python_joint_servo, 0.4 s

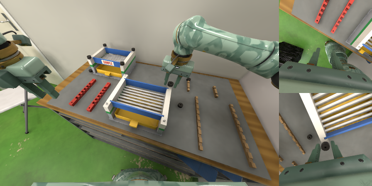R joints 102 36 -82 103 134 -121 -46, 502 -149 144, 1 1 -100, 43 90 1, 35. L joints 139 71 -105 129 153 -121 99, 375 300 220, 1 0 -100, -2 -100 0, 36. Torso joints 246. Base. Head 0 50. Camera 183 0 455, 64 0 -77, 0 -100 0
right.servo_j([1.785, 0.629, -1.425, 1.801, 2.331, -2.112, -0.803])
right.gripper.move(0.035)
left.servo_j([2.432, 1.237, -1.836, 2.253, 2.679, -2.116, 1.724])
left.gripper.move(0.036)
torso.move(0.246)
base.move(0.000, 0.000, 0.000)
head.move(-0.001, 0.874)

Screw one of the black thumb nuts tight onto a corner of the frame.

right.servo_j([1.637, 0.603, -1.233, 1.802, 2.368, -2.320, -1.545])
left.servo_j([2.429, 1.237, -1.837, 2.254, 2.676, -2.114, 1.723])
